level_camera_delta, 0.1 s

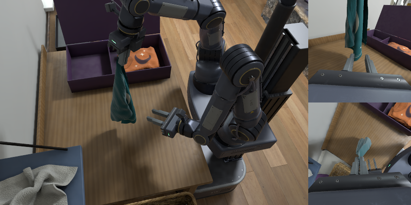R -81 593 577, -20 98 -4, 64 16 75, 2. L 21 859 536, -83 27 49, 50 0 86, 30. Base. Camera 1040, 3 82 57, 100 -3 0

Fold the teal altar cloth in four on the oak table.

R500501500497514499498 L497504514504502507500
